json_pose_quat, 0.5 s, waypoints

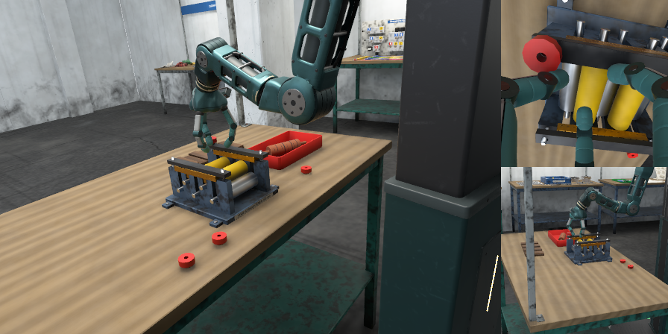R 488 65 135, 0 0 -100, -99 11 0, 47, tips 0 -26 151, 30 17 153, -29 17 152. Base. Camera -323 510 411, 77 -53 -36, -59 -80 -9
{"arm": {"position": [0.488, 0.065, 0.135], "rotation": [0.001, -0.666, 0.746, -0.003], "gripper": 0.047, "thumb": [0.000, -0.026, 0.151], "index": [0.030, 0.017, 0.153], "middle": [-0.029, 0.017, 0.152]}, "base": [0.000, 0.000, 0.000]}

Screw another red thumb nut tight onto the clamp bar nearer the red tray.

{"arm": {"position": [0.534, 0.050, 0.135], "rotation": [0.000, -0.666, 0.746, -0.001], "gripper": 0.052, "thumb": [0.000, -0.034, 0.152]}}
